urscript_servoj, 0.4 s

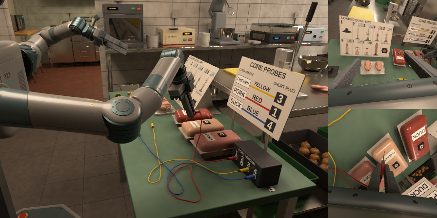R joints 80 12 -64 78 -120 91 -81, 773 5 908, 37 16 -92, 59 73 36, 11. L joints 75 99 -49 141 71 -54 -111, 513 426 1109, 88 -13 -45, 4 -94 35, 128. Torso joints 586. Camera 508 -879 1309, 15 91 -39, 99 -16 1
servoj([1.3911, 0.2089, -1.1248, 1.3557, -2.0928, 1.5873, -1.4160]) # right
rq_move(233) # right
servoj([1.3057, 1.7331, -0.8554, 2.4584, 1.2367, -0.9442, -1.9429]) # left
rq_move(0) # left
set_torso([0.586])

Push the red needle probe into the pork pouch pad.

servoj([1.4619, 0.2820, -1.3011, 1.4188, -2.3249, 1.3848, -1.8550]) # right
rq_move(255) # right
servoj([1.3053, 1.7332, -0.8563, 2.4588, 1.2357, -0.9434, -1.9425]) # left
